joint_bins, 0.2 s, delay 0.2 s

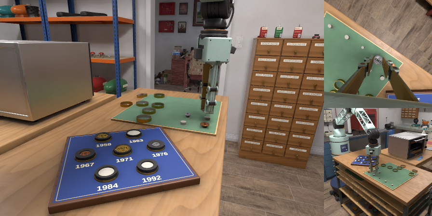R joints 11 65 59 0 57 53, 1037 -188 927, 0 0 -100, -90 -44 0, 36. Torso joints 219. Base. Camera 291 -255 1155, 90 29 -31, 32 -95 2

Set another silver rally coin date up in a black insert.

122 115 159 127 110 167 45 128 128 128 128
